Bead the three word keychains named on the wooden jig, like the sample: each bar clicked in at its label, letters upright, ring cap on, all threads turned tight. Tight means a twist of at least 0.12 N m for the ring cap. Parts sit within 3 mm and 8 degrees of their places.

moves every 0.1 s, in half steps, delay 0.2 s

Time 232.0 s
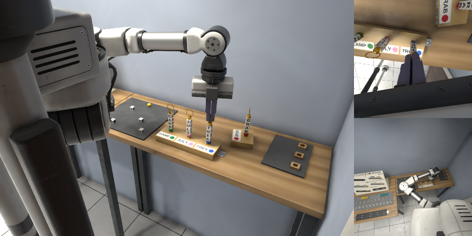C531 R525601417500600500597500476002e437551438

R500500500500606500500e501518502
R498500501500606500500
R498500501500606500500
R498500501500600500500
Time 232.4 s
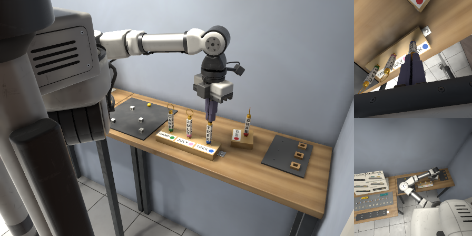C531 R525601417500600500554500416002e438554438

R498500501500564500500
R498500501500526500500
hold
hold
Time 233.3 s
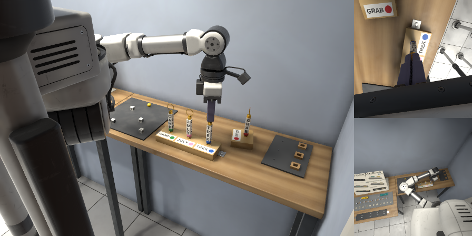C531 R525601417501600500490500401002e437556438

hold
R502500499500492503500
R500500500500454503500
R500500500500412500500
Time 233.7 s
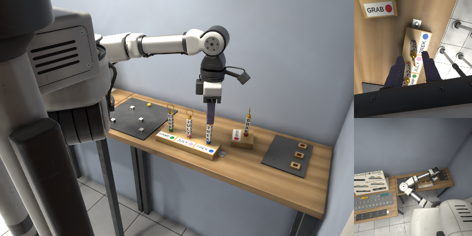C531 R525601417500600500491500400033e437556438

R500500500500388500500e494496500
R500500500500384500500
R500500500501382502500
R500500500501382502500
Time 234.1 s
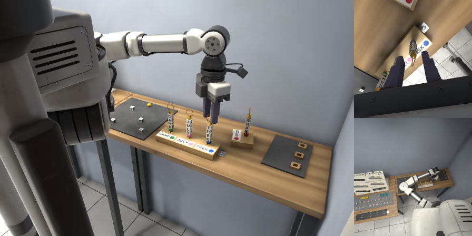C531 R525601417500600500550500413033e437554438

R500500500500384500500
R500500500500384500500
R500500500500382500500e502490499
R500500500500382500500
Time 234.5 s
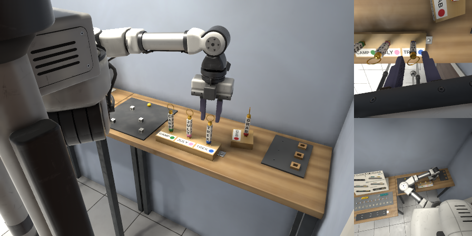C531 R525601417500600500598500479033e437551438

R500500500500384500500
R500500500500384500500
R500500500500382500500
R500500500500382500500
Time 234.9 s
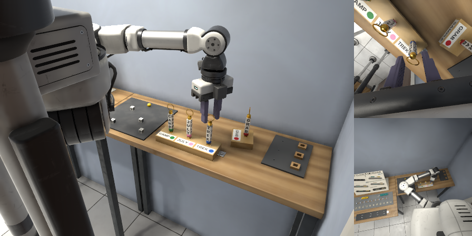C531 R525601417500600500581500558033e437548437

R499500498498384501500
R500500500498384501500e500482497
R498500501501382502500
R500500500501382502500
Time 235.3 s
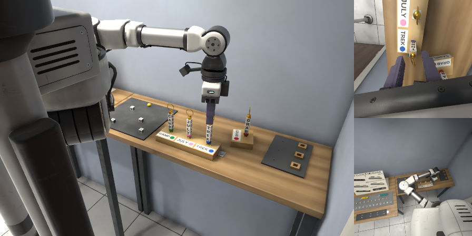C531 R525601417500600500511500599033e437544437

R500498500500384500500e499482496
R500500500500384500500
R500500500500384500500
R500500500501384502500
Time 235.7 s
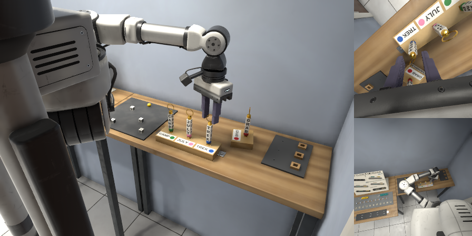C531 R525601417500600500434500575033e437539436

R500500500501382502500
R500500500501382502500e502476496
R500500500500384500500
R500500500500384500500
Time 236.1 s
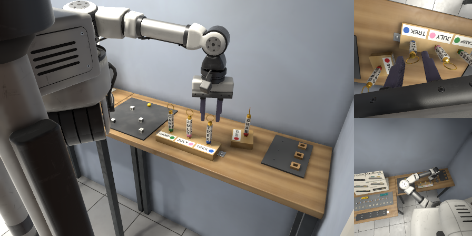C531 R525601417500600500400500501033e437534435

R500500500500382500500
R500500500498390501500
R500500500498430501500
R500500500500472500500
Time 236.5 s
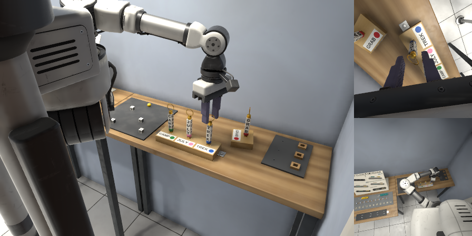C531 R525601417500600500432500427033e437528433

hold
R500500500500500500467
hold
hold
hold
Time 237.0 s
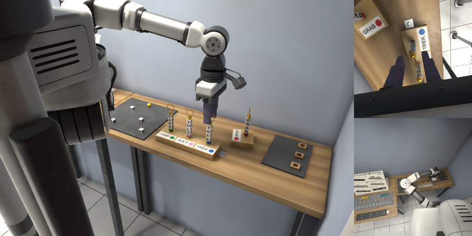C531 R525601417500600500449500414033e437525433

hold
hold
R500500500500508500500
R500500500500546500500
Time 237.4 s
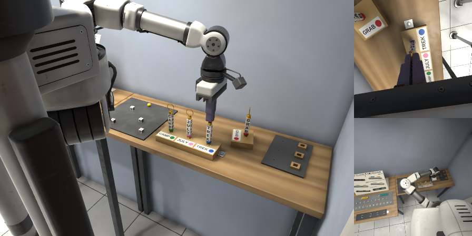C531 R525601417500600500449500414002e437525433

R500500500500590500500e495530510
R500500500500612500500
R500500500500616500500
R500500500500616500500
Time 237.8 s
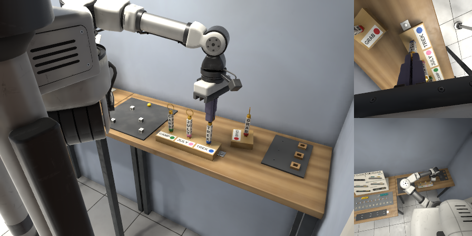C531 R525601417500600500425500434002e437528433

R500500500499618498500
R500500500499618498500
R500500500500616500500e497534508
R500498500500616500500
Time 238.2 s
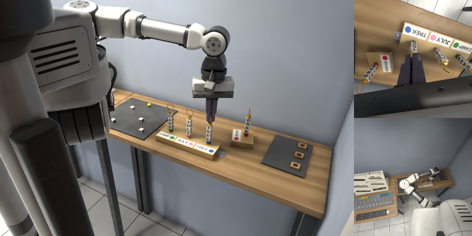C531 R525601417500600500401500511002e437534435

R498498501499618498500
R498498501499618498500
R497498500500616500500
R500498500500616500500
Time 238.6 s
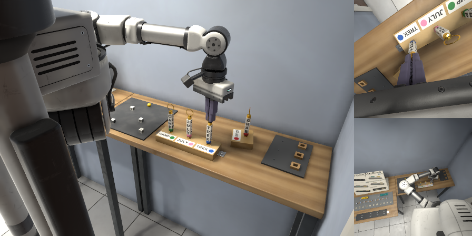C531 R525601417500600500442500581002e437540436

R498498501500618500500
R498498501500618500500
R498498501499616498500
R498498501500616500500
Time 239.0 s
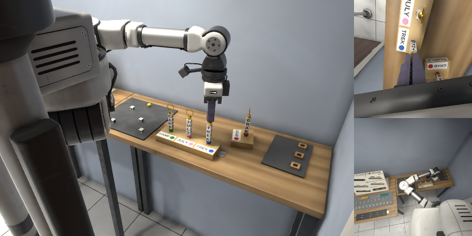C531 R525601417500600500521500598002e437544437

R498498501500618500500
R498498501500618500500
R498498501499616498500
R498498501499616498500e498522501
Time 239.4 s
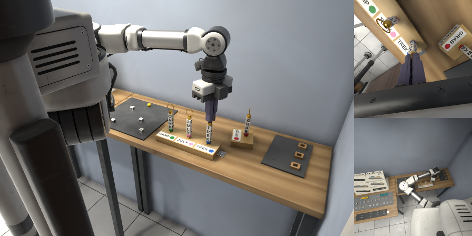C531 R525601417500600500587500550002e437548437

R500498503500616500500
R501498502500618500500
R500498503500618500500
R498498501500616500500
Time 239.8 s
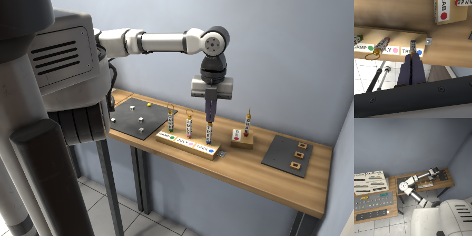C531 R525601417500600500595500470002e437552438

R500498500500616500500
R501498502500618500500
R501498502500610500500
R500498500500570500500
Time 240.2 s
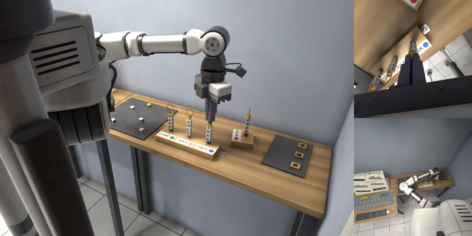C531 R525601417500600500542500409002e437554438

R500498500500528500500
hold
hold
R501498502500500500531
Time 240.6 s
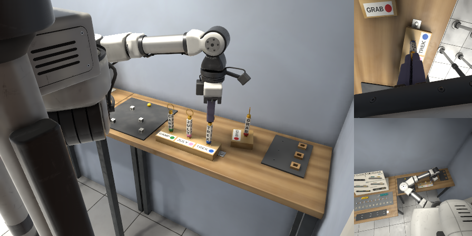C531 R525601417500600500490500400002e438556438

hold
hold
R500498500
hold
hold
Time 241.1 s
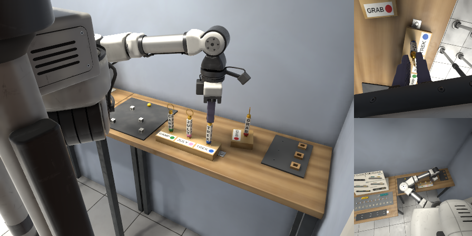C531 R525601417500600500490500400020e438555438

R500500500500492500500
R500500500500454500500e501502502
R500500500500412500500
R500500500500388503500
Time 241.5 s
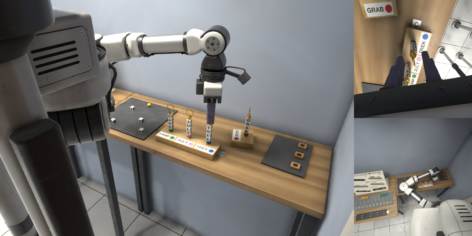C531 R525601417500600500492500400033e438555438

R500500500500382503500
R500500500500382500500
R500500500500384500500e494494500
R499500498500384500500
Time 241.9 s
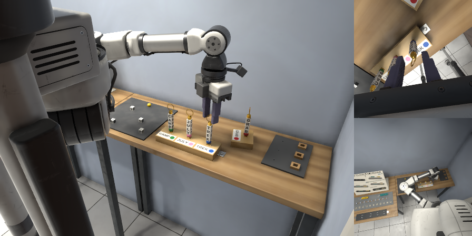C531 R525601417499600500559500419033e438553438

R500502500500384500500
R500500500501382502500
R500500500498382501500
R500500500500384500500
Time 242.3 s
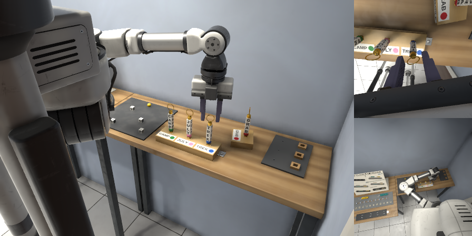C531 R525601417500600500599500489033e437551438

R498500501500384500500
R500500500500382500500
R500500500500382500500e496488498
R500500500501384502500
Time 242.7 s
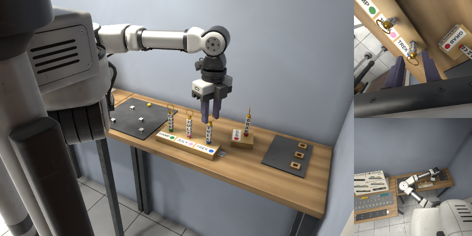C531 R525601417500600500575500566033e437547437

R500500500498384501500
R500498500500382500500
R500500500500382500500
R500500500501384502500
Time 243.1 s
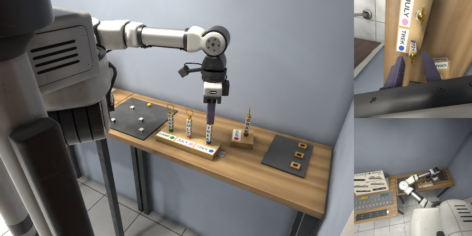C531 R525601417500600500501500600033e437544437

R500500500500384503500e500480497
R500500500500384500500
R500500500500382500500
R500500500501382502500
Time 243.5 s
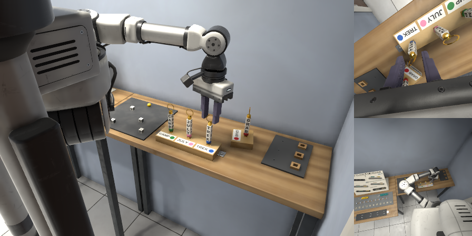C531 R525601417500600500426500568033e437539436

R500500500501384502500
R500500500500384500500e502476493
R498500501500382500500
R500500500500382500500
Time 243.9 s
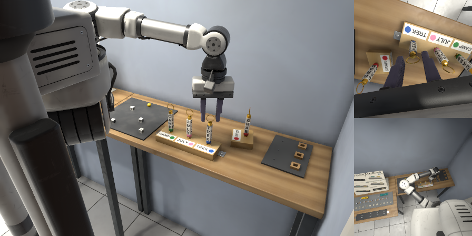C531 R525601417500600500400500491033e437533435

R500500500501392502500
R500500500500430500500
hold
hold
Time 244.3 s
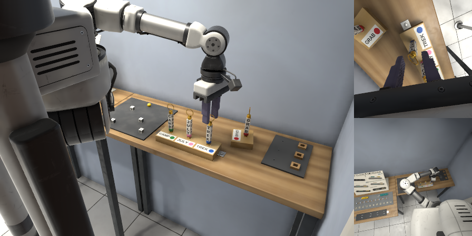C531 R525601417500600500439500421033e437527433

R500498500498500501467
hold
hold
hold
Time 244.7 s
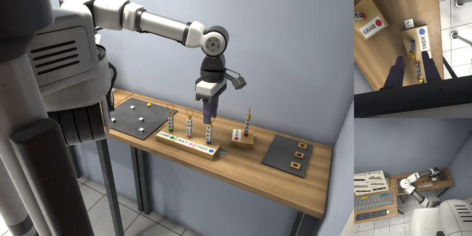C531 R525601417500600500449500414033e437526433

hold
hold
R500500500500508500500
R500500500502546499500e500520506
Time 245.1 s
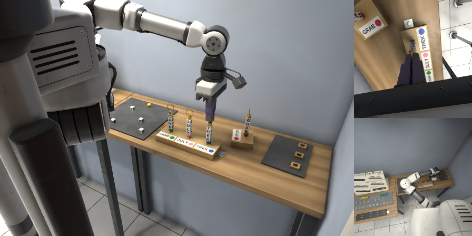C531 R525601417500600500449500414002e437526433

R502500499502588499500
R500500500499612498500
R500500500499616498500
R500500500500618500500
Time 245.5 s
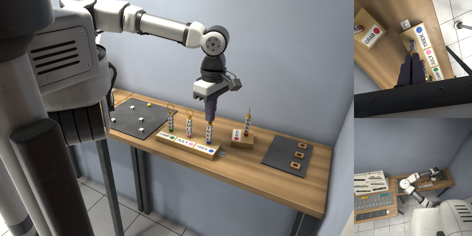C531 R525601417500600500425500434002e437529434

R502500499500618500500
R499500498500618500500
R499500498499616498500e500532506
R499500498497616500500
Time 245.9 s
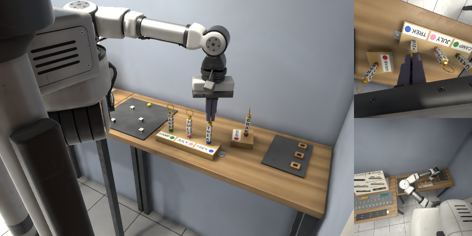C531 R525601417500600501401500511002e437534435

R499500498498616501500
R497500500500618500500
R497500500500618500500
R497500500498616501500
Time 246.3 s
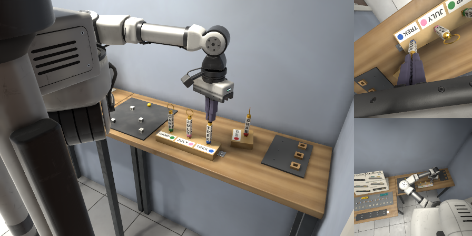C531 R525601417500600500441500581002e437540436

R497500500498616501500
R497500500500616500500e503526503
R497500503500618500500
R497500503500618500500
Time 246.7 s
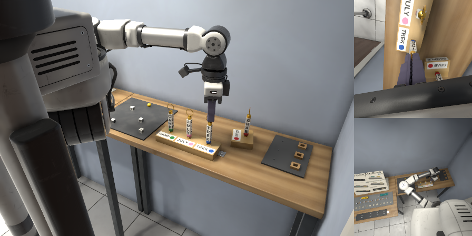C531 R525601417500600500521500598002e437544437

R497500503500616500500
R497500503500616500500
R500500503500616500500
R500500503500616500500
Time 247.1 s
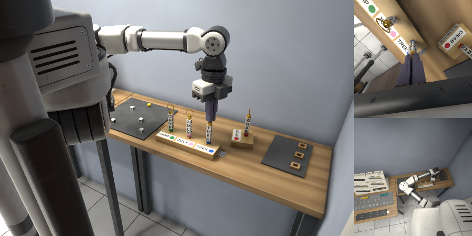C531 R525601417500600500587500550002e437549437

R500500503500618500500
R500500503500618500500
R500500503500616500500e504520502
R500500503499616498500
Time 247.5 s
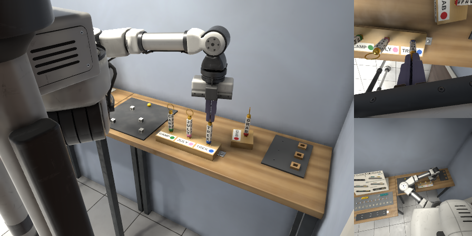C531 R525601417500600500595500469002e437552438

R500500503499616498500
R501500502500618500500
R501500502502610499500
R501500502500570500500
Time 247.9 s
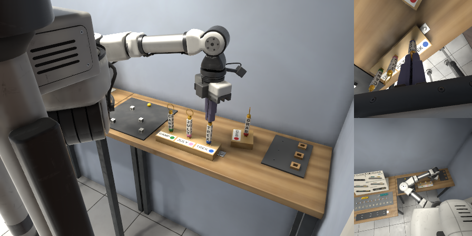C531 R525601417500600500541500409002e437555438

R501500502500528500500
hold
hold
R501500502500498500531
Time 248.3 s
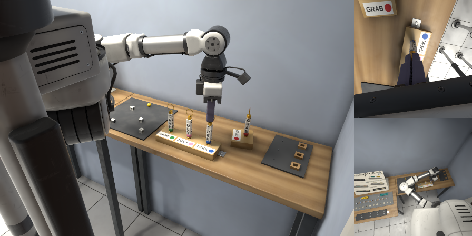C531 R525601417500600500490500400002e438556438

hold
hold
hold
hold
hold
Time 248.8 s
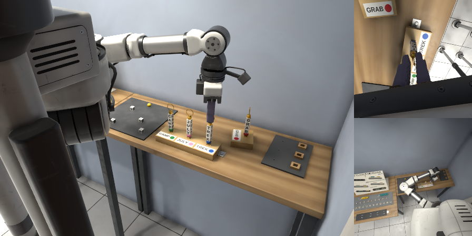C531 R525601417500600500490500400019e438556438

R500500500500492500500
R500500500500454500500
R500500500500412500500
R500500500500388500500
